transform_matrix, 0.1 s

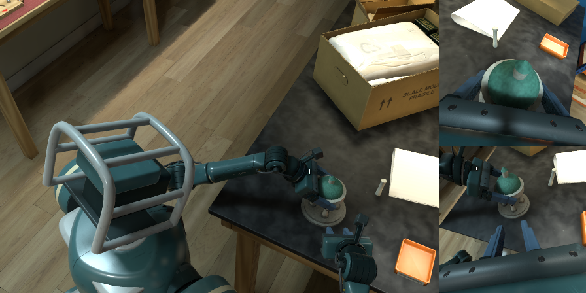R 492 -219 141, 54 57 -61, 73 -68 0, 33. L 613 -101 88, 56 -58 -59, -72 -70 1, 98. Base. Camera -120 -484 1141, 42 52 -75, 77 -64 0
right matrix: 0.418 0.730 0.541 0.492 0.450 -0.684 0.575 -0.219 0.789 0.003 -0.614 0.141; gripper: 0.033
left matrix: 0.417 -0.718 0.558 0.613 -0.423 -0.697 -0.580 -0.101 0.805 0.006 -0.594 0.088; gripper: 0.098
base: 0.000 0.000 0.000

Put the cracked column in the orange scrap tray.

left matrix: 0.417 -0.717 0.559 0.613 -0.422 -0.697 -0.580 -0.101 0.805 0.006 -0.593 0.095; gripper: 0.088
